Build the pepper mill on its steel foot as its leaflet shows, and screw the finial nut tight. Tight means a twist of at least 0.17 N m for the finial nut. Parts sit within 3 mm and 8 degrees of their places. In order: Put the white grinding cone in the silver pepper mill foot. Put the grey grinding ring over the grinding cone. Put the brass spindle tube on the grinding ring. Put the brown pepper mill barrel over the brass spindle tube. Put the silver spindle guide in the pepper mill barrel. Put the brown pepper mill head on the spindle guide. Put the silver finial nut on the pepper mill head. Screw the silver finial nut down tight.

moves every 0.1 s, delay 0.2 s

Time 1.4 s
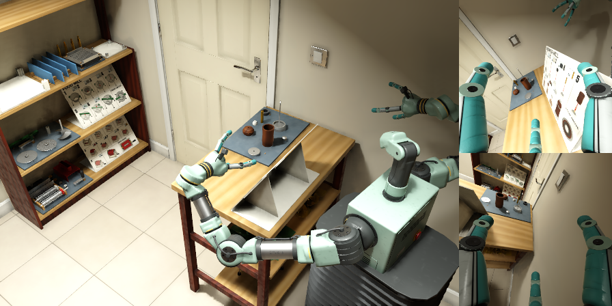C539 R664756634443540572579504561142t500418647i571541647m429541647e757766573 L508765569567514572574495432142t500582647i571459647m429459647e504800484

R501499499 L501499499
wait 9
R500496498 L500496498
R500491498e499492502 L500491498e500492501
R500484499e499484502 L500484499e500484501
R500476499e499477502 L500476499e500477501
R501469499e498473504 L501469499e499472502
R501471499e498474504 L501471499e499473502
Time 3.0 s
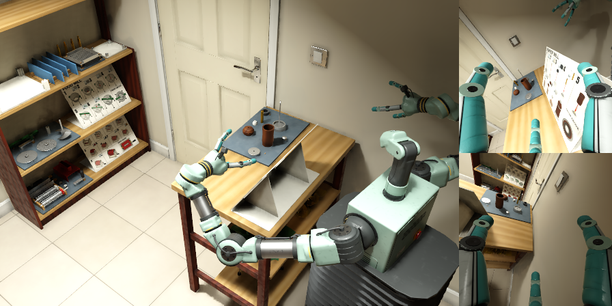C539 R664752634443540572579504561142t500418647i571541647m429541647e757762573 L508762569567514572574495432142t500582647i571459647m429459647e504796484

R501472499e499475503 L501472499e500474502
R500475499e499475502 L500474499e500475501
R500475499e499476502 L500475498e500476501
R500477498e499477502 L500477498e500478500
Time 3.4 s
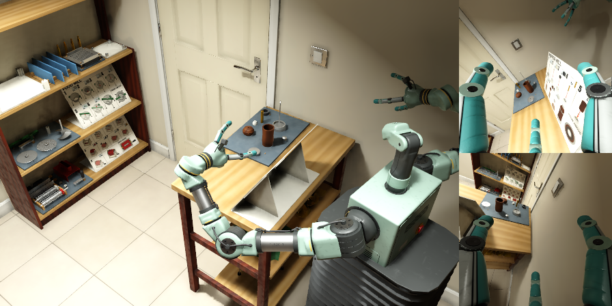C539 R664742634443540572579504561142t500418647i571541647m429541647e756753573 L508751569567514572574495432142t500582647i571459647m429459647e504787484

R501477498e500478502 L501478498e500479501
R501477498e500477501 L501477499e501478501
R501474499e500474501 L501474499e500475501
R501474499e499474502 L501474499e500474501
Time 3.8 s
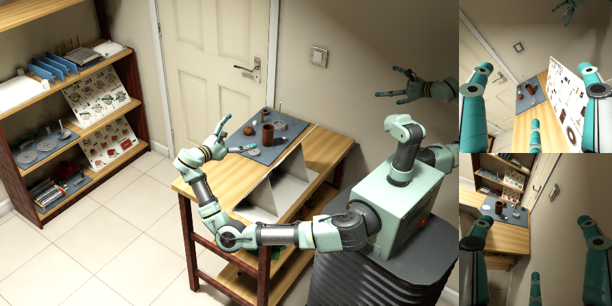C539 R664735634443540572579504561142t500418647i571541647m429541647e756746573 L508745569567514572574495433142t500582647i571459647m429459647e504779484

R501473499e499474502 L501473499e500474501
R500476499e500476502 L500476498e500476500
R500481499e501478499 L500482498e501480499
L500490498
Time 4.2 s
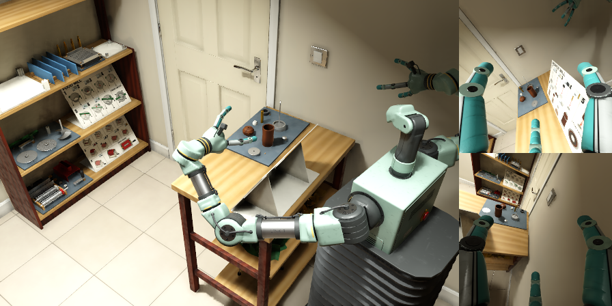C539 R664727634443540572579504561142t500418647i571541647m429541647e756737573 L508736569567514572574495432142t500582647i571459647m429459647e504771484

L501495499
hold
hold
hold
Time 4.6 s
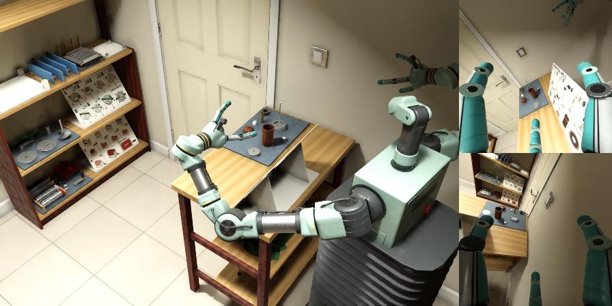C539 R664724634443539572579504561142t500418647i571541647m429541647e757734573 L508733569567514572574495433142t500582647i571459647m429459647e504768484

hold
Rt500505500i496498500m504498500 L505500493499500500500t500495500i495503500m505503500
R500498498t500512500i490494500m510494500 L509503487497499499500t500488500i489506500m511506500
Ri490494500m510494500 L516508477494498499500t500488500i490506500m510506500
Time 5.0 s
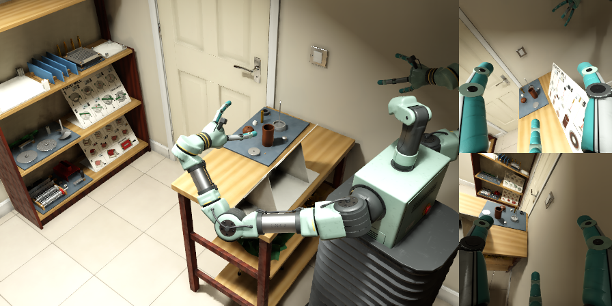C539 R664724634443540572579504561142t500419647i570540647m430540647e757734573 L508733569567515572574495432142t500581647i570460647m430460647e504768484

R500498497t500510499i491495499m509495499 L521512469491497499500t500490500i491505500m509505500
Rt500506500i491495500m509495500 L526517461488496499500t500494500i490506500m509506500
R500499497t500505500i490495500m510495500 L528521456486495499500t500495500i490506500m510506500
R500499498t500505500i490494500m510494500 L529523453484493500500t500495500i490506500m510506500
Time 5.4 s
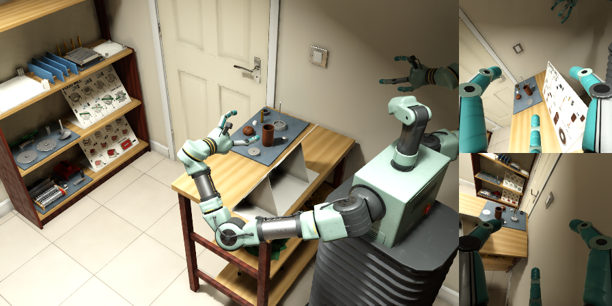C539 R664724634443540572579504561114t500434647i556532647m444532647e757734573 L515739558565522573576487437113t500566647i555468647m444468647e504773474

R499499498t500506500i490494500m510494500 L529525451484493501500t500494500i496502500m508504500e509509447
Rt500508500i490494500m510494500 L528526450484492501500t500493500i496502500m504502500
Rt500508500i490494500m510494500 L527526450484492501500t500492500i497502500m503501500
Rt500509500i490494496m510494496 L525526449484491502500t500501500i496502500m504502500
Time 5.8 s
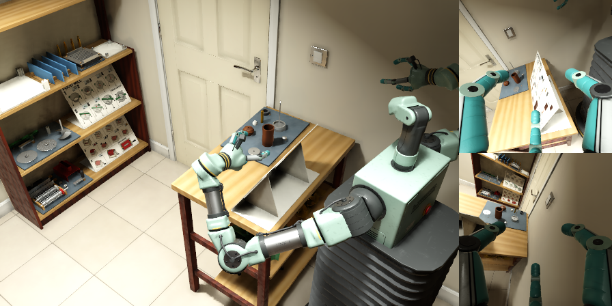C539 R664724634443540572579504561094t500440647i545526647m455526647e756734573 L523747544558534574581478446098t500560647i549472647m453473647e507776455

R500498499t500508500i490494492m510494492 L524526449484490503500t500492500i485509498m516509498
Rt500509500i489494488m511494488 L522526448484489503500t500497500i499500500m500501500e523490439
R500498498t500510497i491495489m509495489 L521525448485489503500t500498500i501500500m498499500e527492443
R500499498t500512493i496498494m504498494 L518522451486489503500t500500499i507496501m492496501e527498453
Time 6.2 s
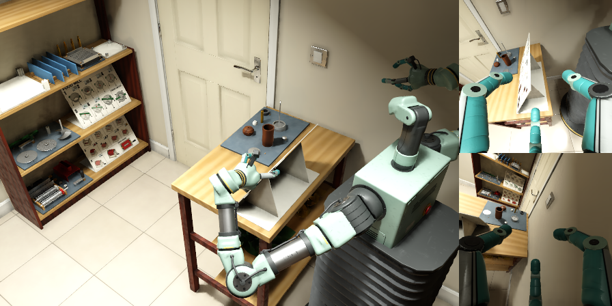C539 R663724634443540572579504561066t500451647i532519639m468519639e756733573 L530756527548549573588472461079t500553647i539477646m462478646e513774434

Rt500512489i498498497m502498497 L516520456488490503500
R499499499t500512490i500500499m500500499 L512515465490492503500t500499500i502499500m498499500
Rt500509498i493496497m507496497 L508511474493494502500
Rt500497503i499500500m501500500 L504506484
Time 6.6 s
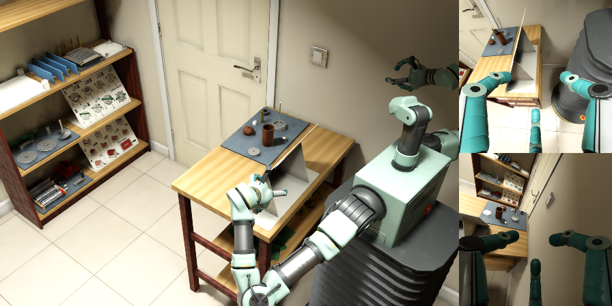C539 R663724633443540572579504561048t500466637i527516633m473516633e756733574 L535764512537561570593471476089t500553646i546474647m455474647e522776420

Rt500498499 L503502492498499501500
Rt500501495
Rt500506496i494497497m506497497 L501499499
Rt500500499i501500500m499500500
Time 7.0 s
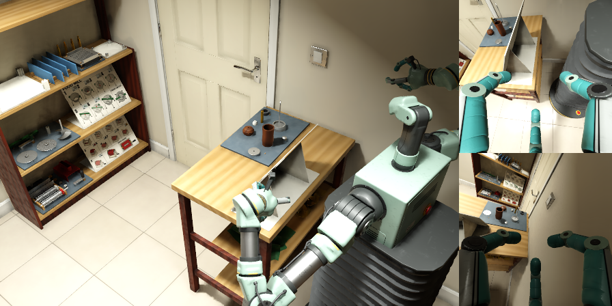C539 R663724633443540572579504561045t500468634i526515633m474515633e756733574 L536766508534564569594471480090t500553647i546474647m454474647e524777418

Rt500500499
hold
hold
R502498498 L501498498
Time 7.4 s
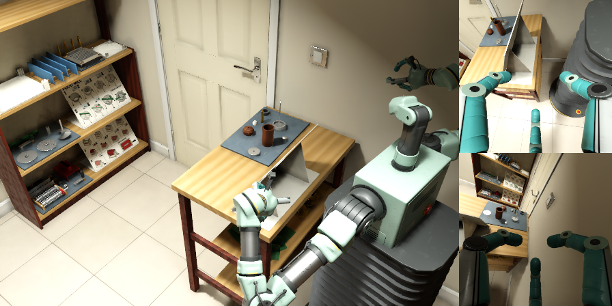C539 R663724633443540572579504561045t500469633i526515632m474515632e756733574 L536766508534564569594471480090t500553647i546474647m454474647e524777418

hold
hold
L502498499
hold
hold
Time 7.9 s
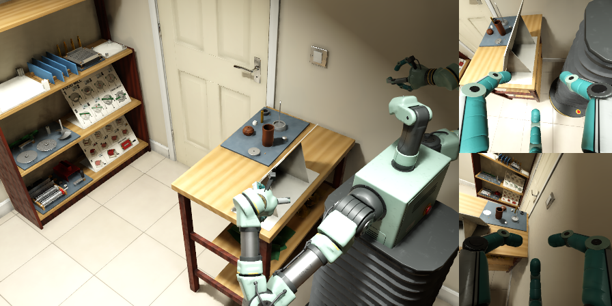C539 R663723633443540572579504561045t500469633i526515632m474515632e756733574 L536765507534564569594471480090t500553647i546474647m454474647e524777418

hold
B500502499
B499507496
B498515490
B497523485
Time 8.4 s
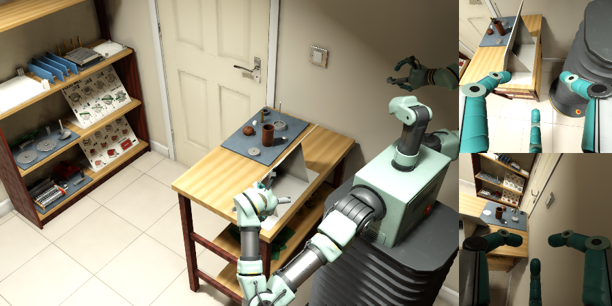C539 R664724633443540572580505560045t500469633i526515632m474515632e756733572 L536765508534564568594472480090t500553647i546474647m454474647e522777418

L497500495 B496530480
B495538476
B494545472
B493550468
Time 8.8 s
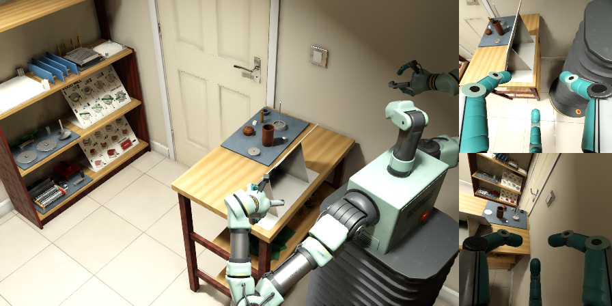C539 R663723621447539575583505556045t500469633i526515632m474515632e752733556 L528765503538564566592472474090t500553647i546474647m454474647e510777414

B493555464
B493561461
B493565459
B493567458
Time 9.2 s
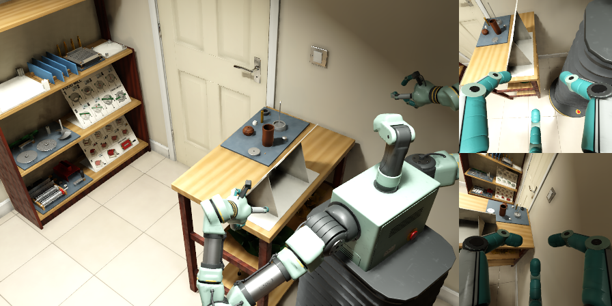C539 R660724597457540581589505546045t500469633i526515632m474515632e742733526 L512765496546564561589472463090t500553647i546474647m454474647e486777410

B492569456
B492570455
B492570455
B492570456
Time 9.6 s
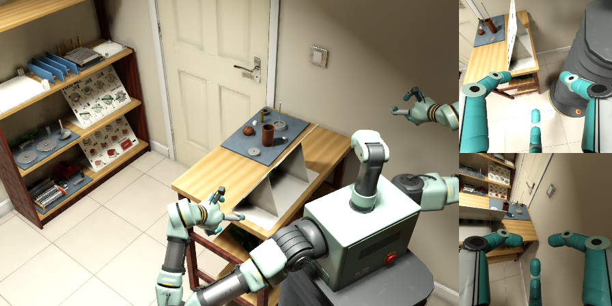C539 R653723574466540585594504535045t500469633i526515632m474515632e725733490 L495765491553564556584471454090t500553647i546474647m454474647e456777409

B492568456
B493565458
B493562460
B493558463
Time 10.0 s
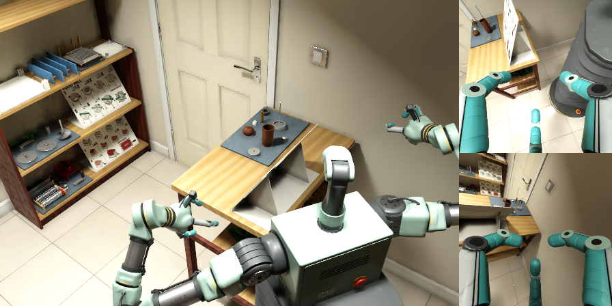C539 R643723549478539589597504523045t500469633i526515632m474515632e703733457 L475765487560564549577472443090t500553647i546474647m454474647e427777411

B494552467
B494546471
B495540474
B496533478
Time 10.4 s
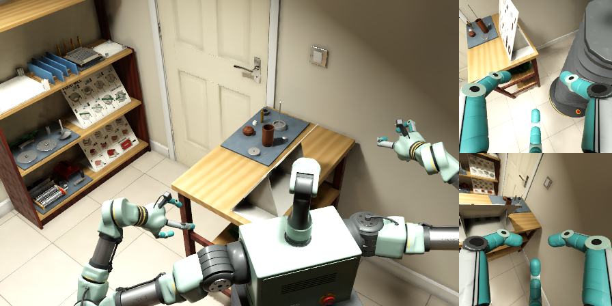C539 R631723529488540591599504512045t500469633i526515632m474515632e683733433 L458766486565564542570471435090t500553647i546474647m454474647e404777416

B497526484
B497518489
B498510494
B500504497
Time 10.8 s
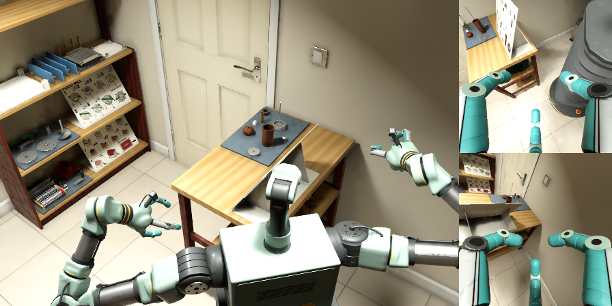C539 R626723522492540591600504507045t500469633i526515632m474515632e672733422 L451766487566564539567471432090t500553647i546474647m454474647e392777419

B502503498
B503507497
B505512495
B507516493
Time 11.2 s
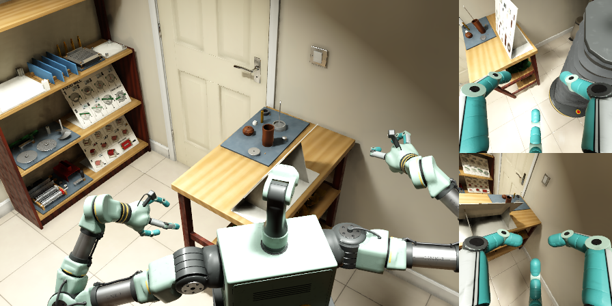C539 R626724522492540592600505506045t500469633i526515632m474515632e670733421 L451765488566564538567472431090t500553647i546474647m454474647e390777420

B509520491
B511525489
B513529487
B515532485
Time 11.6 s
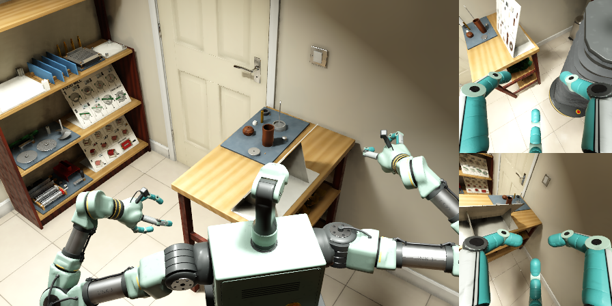C539 R619723521495540592600504504045t500469633i526515632m474515632e661733419 L443765492568564537565472430090t500553647i546474647m454474647e381777426

B516535483
B518539481
B520543480
B521546479
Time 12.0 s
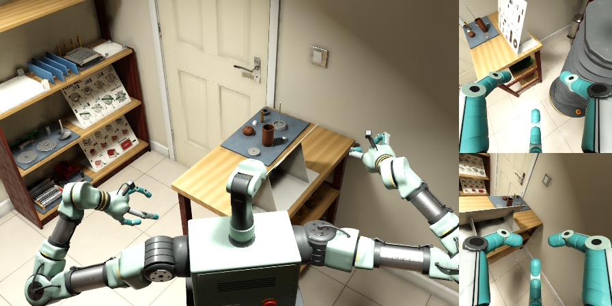C539 R608724521499540592600505499045t500469633i526515632m474515632e645733417 L431765500569564533562472426090t500553647i546474647m454474647e365777438

B522549477
B524553476
B526555475
B527557473
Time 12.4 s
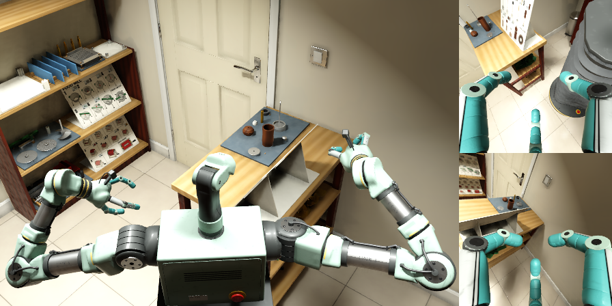C539 R592723522505539592600505492045t500469633i526515632m474515632e622733416 L414765513571564528556472422090t500553647i546474647m454474647e344777455

B528560472
B529562471
B530563470
B531565470
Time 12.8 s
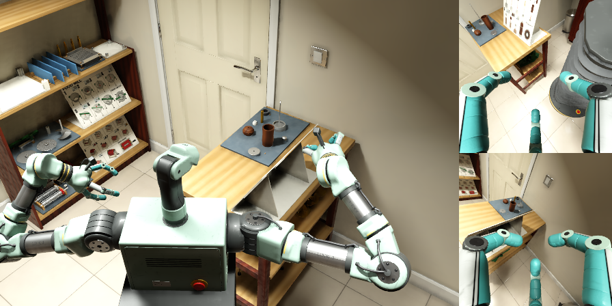C539 R573723524513539591599504484045t500469633i526515632m474515632e594733416 L394765530573564522550472418090t500553647i546474647m454474647e320777478

B531567469
B532568469
B532568468
B533569468
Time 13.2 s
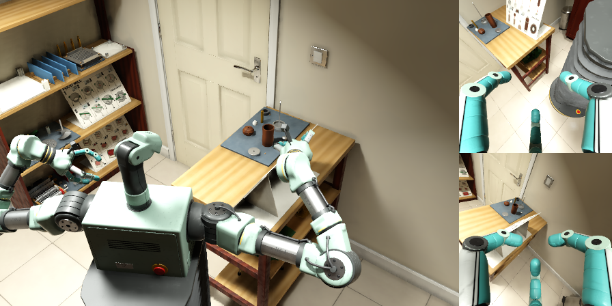C539 R549723529522539589596504474045t500469633i526515632m474515632e562733419 L372765554575564515541472413090t500553647i546474647m454474647e296777506

B533569467
B533570468
B532569468
B532569468
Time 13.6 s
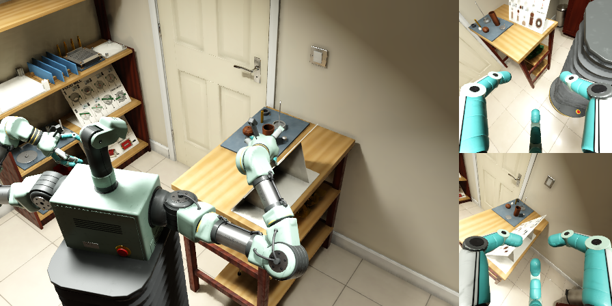C539 R527723537531540587593504465045t500469633i526515632m474515632e530733425 L353765578576564507533471410090t500553647i546474647m454474647e274777538

B532568468
B532567468
B531566469
B531565470
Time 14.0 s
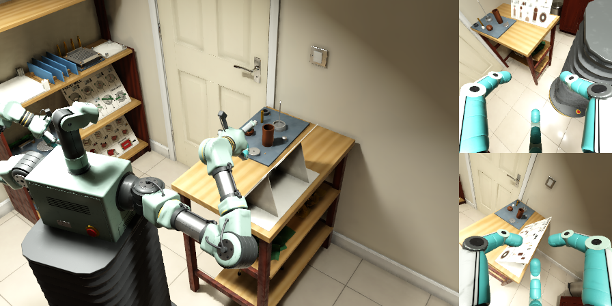C539 R509723544538539584590504457045t500469633i526515632m474515632e499733434 L340765600577564501525471407090t500553647i546474647m454474647e254777571

B530563471
B529561472
B527559473
B526556474
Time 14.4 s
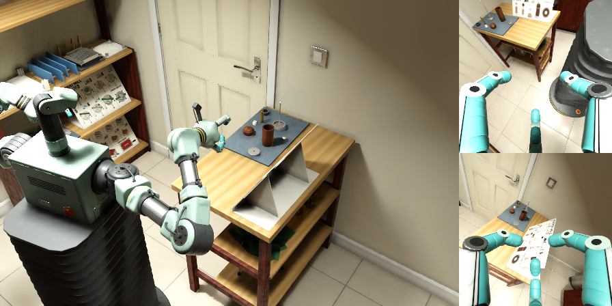C539 R491723554545540580586504449045t500469633i526515632m474515632e471733446 L327766625577564494517471406090t500553647i546474647m454474647e239777603

B525554475
B524551476
B522548477
B521545479
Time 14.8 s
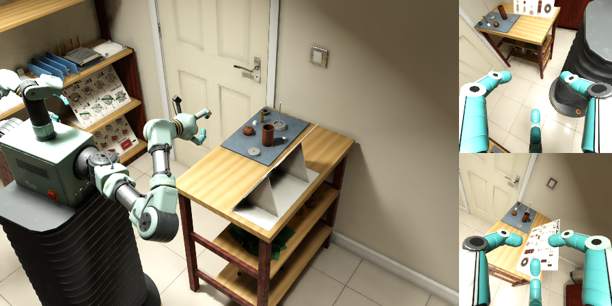C539 R476723564551540576582504443045t500469633i526515632m474515632e448733457 L318765647576564488509471405090t500553647i546474647m454474647e229777631

B519542481
B517538482
B516534484
B514531486
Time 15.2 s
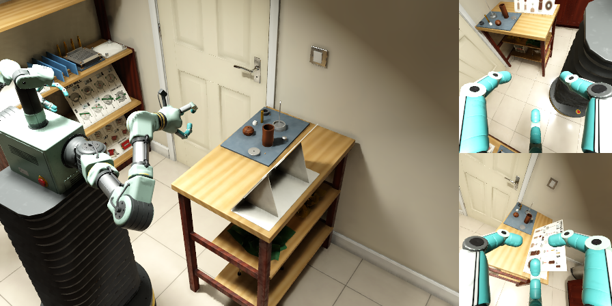C539 R465723572556540573578504438045t500469633i526515632m474515632e431733467 L312766665575564484504471404090t500553647i546474647m454474647e222777654

B512527488
B510523489
B509519491
B507515493
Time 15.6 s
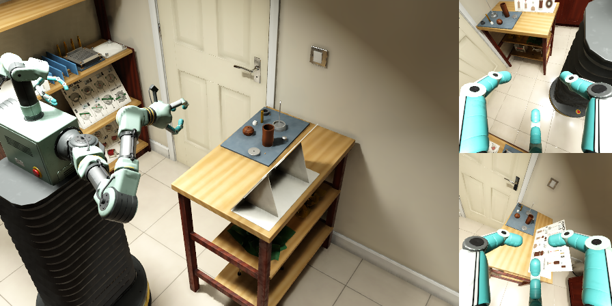C539 R457723579559540571576504435045t500469633i526515632m474515632e420733474 L308766677574564481500471404090t500553647i546474647m454474647e219777669

B504510495
B502506497
hold
hold
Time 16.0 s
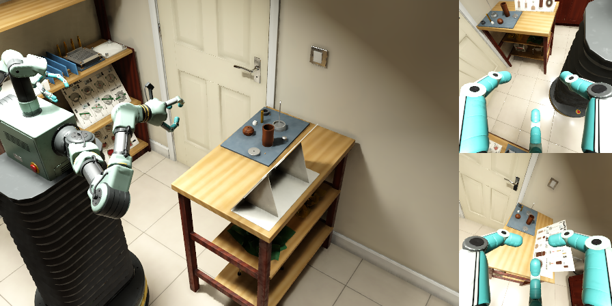C539 R455723581559540570575504434045t500469633i526515632m474515632e415733477 L308766681574564480499471404090t500553647i546474647m454474647e218777675

hold
hold
hold
hold
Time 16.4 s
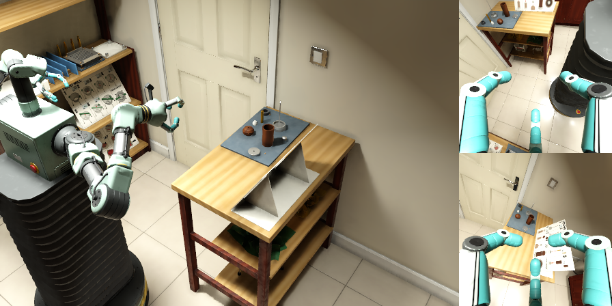C539 R456723580559540570575504434045t500469633i526515632m474515632e415733477 L308765680574564480499471404090t500553647i546474647m454474647e217777675

hold
hold
hold
B502501499
B507502497
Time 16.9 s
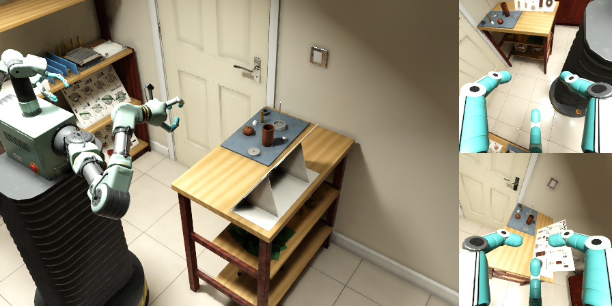C539 R456723580559540570575504434045t500469633i526515632m474515632e416733477 L308765680574564480499471404090t500553647i546474647m454474647e217777675

B513504493
B519506490
B526508487
B532510484
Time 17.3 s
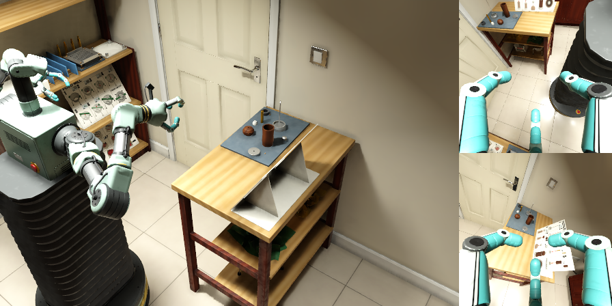C539 R457723581561539569574505433045t500469633i526515632m474515632e415733481 L311765685574564479497472404090t500553647i546474647m454474647e221777682

B537512481
B542513479
B547514477
B552516474
